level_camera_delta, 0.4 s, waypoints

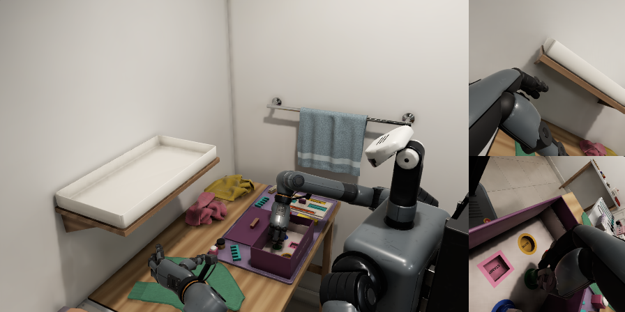R 125 915 1175, -17 98 9, -24 5 -97, 6, tips 16 36 123, 25 59 125, 6 56 124, -13 42 58. L -166 663 799, 9 28 95, 99 10 -12, 96, tips 17 13 122, 29 -106 123, 6 -107 125, -18 -107 121. Base. Camera 974, -2 43 90, 100 4 0

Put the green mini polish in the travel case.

R497506502497500494494t501506498i500497499m500497499r500500500 L500500500 B500500500
